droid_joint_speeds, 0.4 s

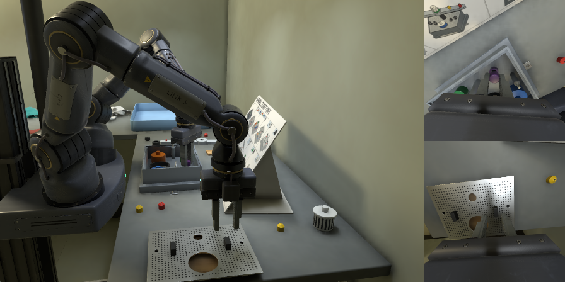R joints 38 25 18 93 -30 59 -96, 441 -418 77, 0 2 -100, 100 -2 0, 32. L joints -12 45 33 102 -45 62 30, 391 -23 73, 0 0 -100, -64 -77 0, 21. Torso joints 495. Base. Camera 310 -995 451, 16 94 -30, 99 -17 1

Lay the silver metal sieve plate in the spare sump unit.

[0.02, 0.04, -0.01, -0.04, -0.01, 0.00, -0.05, 0.71, 0.00, 0.00, 0.00, 0.00, 0.00, 0.00, 0.00, 1.00, 0.000, 0.000, 0.000, 0.000]
